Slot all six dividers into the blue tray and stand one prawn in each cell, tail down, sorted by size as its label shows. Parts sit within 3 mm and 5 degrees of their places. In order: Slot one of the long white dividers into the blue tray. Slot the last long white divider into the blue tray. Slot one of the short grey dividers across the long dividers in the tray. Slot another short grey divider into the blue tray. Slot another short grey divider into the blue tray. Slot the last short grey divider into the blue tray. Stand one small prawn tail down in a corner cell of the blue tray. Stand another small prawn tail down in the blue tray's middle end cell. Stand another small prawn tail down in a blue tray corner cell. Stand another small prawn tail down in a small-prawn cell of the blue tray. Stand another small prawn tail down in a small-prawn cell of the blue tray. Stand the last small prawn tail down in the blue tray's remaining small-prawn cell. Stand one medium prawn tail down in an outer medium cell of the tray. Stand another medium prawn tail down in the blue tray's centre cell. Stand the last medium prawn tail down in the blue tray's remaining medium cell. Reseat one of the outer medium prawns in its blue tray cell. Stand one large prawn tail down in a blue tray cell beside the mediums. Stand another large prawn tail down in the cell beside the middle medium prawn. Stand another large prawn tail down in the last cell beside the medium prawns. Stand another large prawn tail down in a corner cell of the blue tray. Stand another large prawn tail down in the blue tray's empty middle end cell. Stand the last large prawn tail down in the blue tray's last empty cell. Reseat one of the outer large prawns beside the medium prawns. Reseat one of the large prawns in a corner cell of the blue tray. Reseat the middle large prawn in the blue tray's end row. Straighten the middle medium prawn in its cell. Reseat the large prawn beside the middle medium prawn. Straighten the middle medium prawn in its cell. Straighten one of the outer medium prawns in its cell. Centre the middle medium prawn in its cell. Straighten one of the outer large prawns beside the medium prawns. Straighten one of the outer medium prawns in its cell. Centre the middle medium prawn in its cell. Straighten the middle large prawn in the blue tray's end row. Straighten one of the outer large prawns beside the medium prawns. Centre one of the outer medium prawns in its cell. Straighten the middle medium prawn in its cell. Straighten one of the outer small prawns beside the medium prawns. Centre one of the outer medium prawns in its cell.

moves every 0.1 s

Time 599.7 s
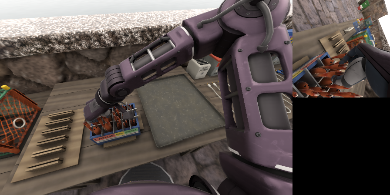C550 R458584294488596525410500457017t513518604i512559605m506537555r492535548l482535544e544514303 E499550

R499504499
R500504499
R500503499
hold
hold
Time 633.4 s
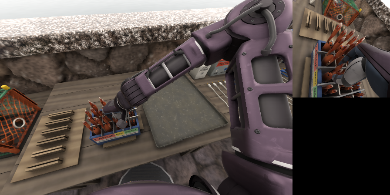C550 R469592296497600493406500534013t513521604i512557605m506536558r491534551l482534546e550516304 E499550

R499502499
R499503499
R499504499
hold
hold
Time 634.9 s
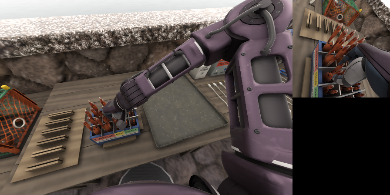C550 R468592296497600493406500534013t511521604i513557605m506537557r492535550l482534546e550517304 E499550

R499500498
R499501498
R499502499t502505499
R499503499
R499503499
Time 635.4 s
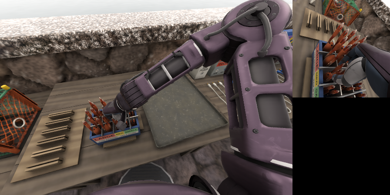C550 R468593296497600493406500534013t513521604i513557605m506537557r492535550l482534546e550517304 E499550

R499502499
hold
hold
R500501501
R500501502
R500501503
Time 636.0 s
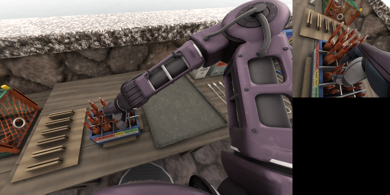C550 R468593296497600493406500534013t513521604i513557605m506537557r492535550l482534546e550518305 E499550

R500501503
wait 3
R500501500
R500501501t500503499i501497499
Rt500501500i500499500
Rt500499500i500501500
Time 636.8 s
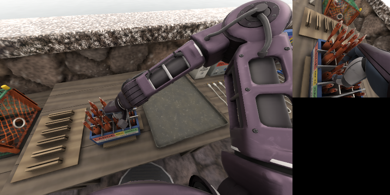C550 R469593297497600493406500534014t513521604i513557605m506537557r492535550l482534546e550518305 E499550

R499500500t500497500i500503500
Rt500496500i500504500
hold
Ri500503500m500500502r500500502l500500501
Rm500500504r500499503l501499502
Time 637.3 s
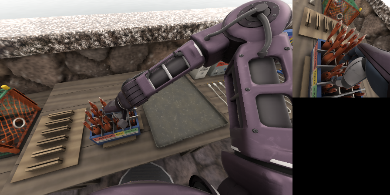C550 R469593297497600493406500534020t513517604i513562605m506537557r492535551l482534546e550518305 E499550

R499499499t500499500r500498503l501499503
R500494499m500500503r500499503
R500487500e500485492
R500480501l500500501e501478487
R499474501l500500501
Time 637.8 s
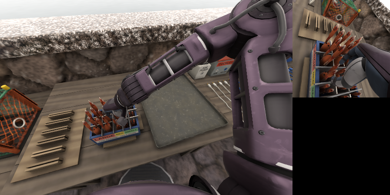C550 R469589297497600493406500534021t512516604i513563605m506537562r492533555l482533549e550513302 E499550

R500468501
R500464501
R500469501
R499478501
R499489500
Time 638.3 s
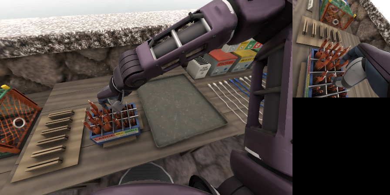C550 R469574298497600493406500534021t512516604i513563605m506537562r492534555l482533550e554504295 E499550

R499496500
hold
hold
hold
hold
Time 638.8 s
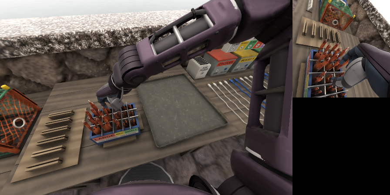C550 R469573298497600493406500534021t512516604i513563605m506537562r492534555l482533550e555504295 E499550

hold
hold
hold
R500497499502497500500
R500494499504493501500
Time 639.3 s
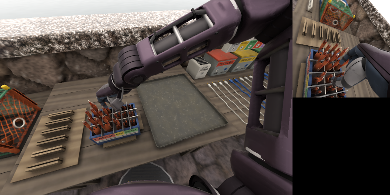C550 R469573298497600494406500533021t512516604i513563605m506537562r492534555l482533550e555504295 E499550

R501495499507485501500t500505500i500496500m500500499r500500499l500500499
R503498499509479502500t500500501i499500500m500500501r500500501l500500501e512513507
R504502499512473503500t500504500i500496500m500500499r500500499l500500499
R504503499513471503500t500498500i500501500m500500501r500500501l500500501
R504505498514470503500
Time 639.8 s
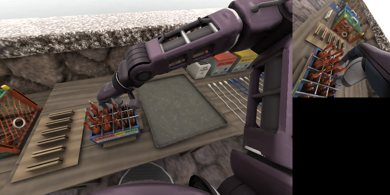C550 R471572298493599509400493497017t513519604i513560605m506537562r492533555l482533550e561512299 E499550

R505505499514469503500t500498500
R505505499514469503500
R505505499514469503500
R504506499513471502500e506525508
R504506499512474502500
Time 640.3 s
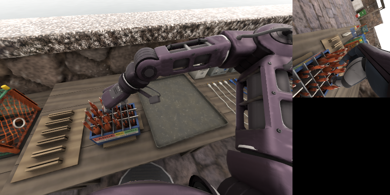C550 R473575299479595525416495446020t512517604i513562605m506537563r492533556l482533550e566527304 E499550

R502504499509480502500
R501502499506487501500
R500501499503494500500
hold
hold
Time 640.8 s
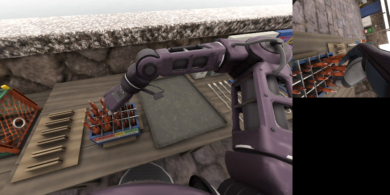C550 R474576299472592528429500430020t512517604i513562605m506537563r492533556l482533550e567532306 E499550

R499500499500500500500
hold
R497502501499500499500
R495506503497500496500
R491512507493499493500
R487518511491499490500
R487521510491499491500
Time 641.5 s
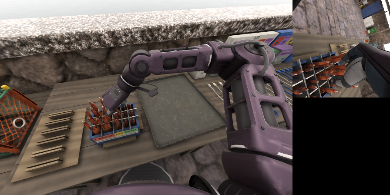C550 R471580301479596521429500429020t512517604i513562605m506537563r492533556l482533550e561535309 E499550

R490521507
R495519503498500498500e493507503
R497519502e496506502
R497517502
R496515502
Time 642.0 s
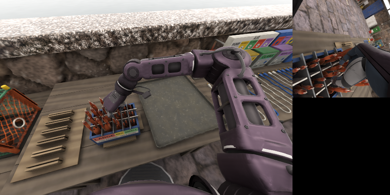C550 R469590304484597515430499429020t512517604i513562605m506537563r492533556l482533550e556540311 E499550

R497510501
hold
R499501499
R499500499
Rt500505500i500496500
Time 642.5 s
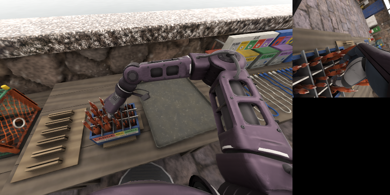C550 R468593304484597516430500429020t512517604i513562605m506537563r492533556l482533550e555542311 E499550

hold
Rt500505500i500495500
Rt500505500i500495500
Rt500501500i500499500
Rt500504499i500496499m500500498r500500498l501500498
Ri501496499m500500497
Rt501506499i501494499r500500497l501500498
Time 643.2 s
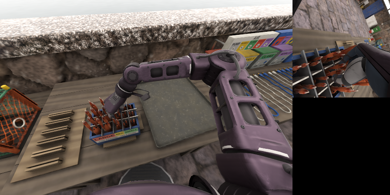C550 R468593304484597516430500429013t513521605i513558605m506537561r492533554l482533549e555542311 E499550

Rm500500497l500500498
Rt500506499r500500498
Rm500500498r500501498l500501498
hold
R499500500501500501500
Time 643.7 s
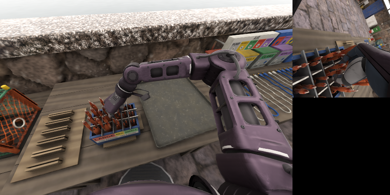C550 R468593304484597516430500429013t512522605i513558605m506537558r492534551l482534546e555542311 E499550

R498500500
R497500501502500502500
R496500501503500502500
R496500502503500503500
R497500502503500503500
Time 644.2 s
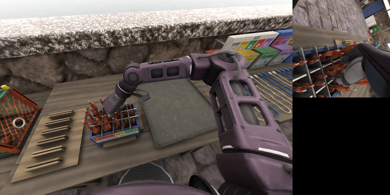C550 R467593305480596519430500429013t512522605i513558605m506537557r492534551l482534546e556542311 E499550

R497500501503500502500
R498500500502500501500
hold
hold
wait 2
R500500498t501504499i500496499
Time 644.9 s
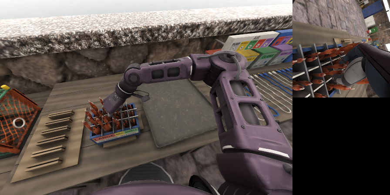C550 R467593306478595522430500429013t512522605i513558605m506537557r492534551l482534546e556542311 E499550

Rt500501500i500499500
Rt500499500i500501500
R499499500t500497500i500503500
Rt500495500i500505500
hold
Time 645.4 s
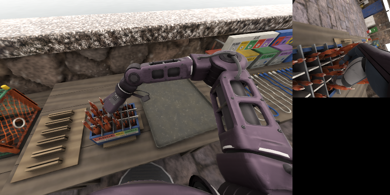C550 R467593306478595522430500429019t512518605i513562606m506537557r492534551l482534546e556542311 E499550

Ri500502500m500500502r500500502l500500501
Rm500500504l500499502
R499499498l500499503
R500494497m500500503r500500502
R502488496
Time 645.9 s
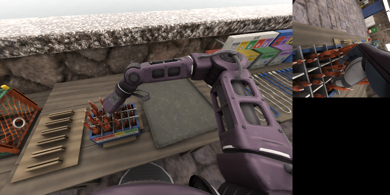C550 R467591305478595522430500429021t512516605i513563606m506537562r492534554l482533549e556542311 E499550

R504481495r500500502l500500501
R505476494
R506469492e509480494
R507466491
R506470492
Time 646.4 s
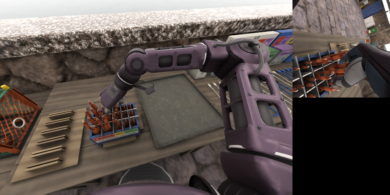C550 R470577302478595522429500429021t512516605i513563606m506537562r492534555l482533550e560534309 E499550

R504479494
R501490497500500500500
R499496499
hold
R499500499
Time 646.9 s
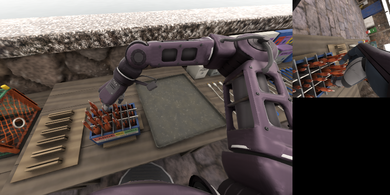C550 R471573301478595522429500429021t512516605i513563606m506537562r492534555l482533550e561531307 E499550

hold
hold
hold
R501497498500499500500t500502500i500498500
R505496496500497500500t501506499i501494499m500500499r500500499l501500499
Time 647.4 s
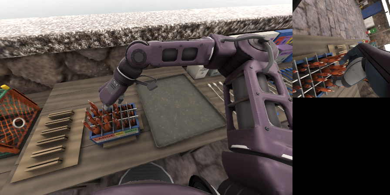C550 R472573301478595522430500428020t512517605i513562606m506537562r492534555l482533550e561531307 E499550

R511506491501494501500t500503500i500496500m499500500r500499500l501500500
R516521488501491501500t500505499i500496499m500500499r500500499
R518532487502490502500t500499500i499500500m500500501r500500501l500500501e517520499
R516533489501491501500t500499500
R511527491501494501500
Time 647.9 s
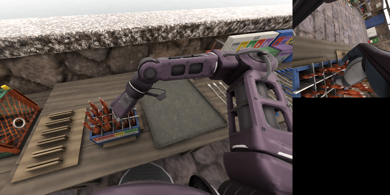C550 R479585296473594520441500419015t513520604i512559605m505537562r492534556l482533550e568539307 E499550

R506517494500496500500
R502508497
R500503498
hold
hold
hold
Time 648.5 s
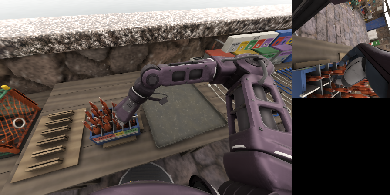C550 R480588295472594519443500418015t513520604i512559605m505537563r492534556l482533550e570542307 E499550

R497506501
R495514503501500500500
R493521504
R492523504
R492520503
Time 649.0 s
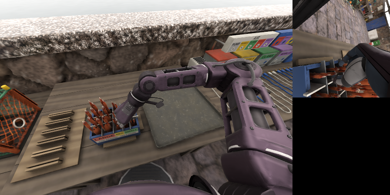C550 R478596297472594520443500418015t513520604i512559605m505537563r492534556l482533550e567547308 E499550

R494516503e494505502
R496509501e497502502
hold
hold
Rt500504500i500496500
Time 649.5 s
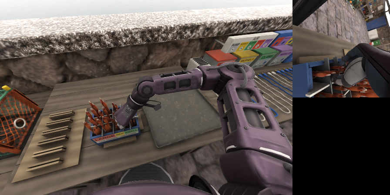C550 R477600297472594520443500418015t513520604i512559605m505537563r492534556l482533550e566550309 E499550

hold
Rt500504500i500495500
Rt500504500i500495500
Rt500499500i500499500
Rt500502499i500498499m500500499r500500499l500500499
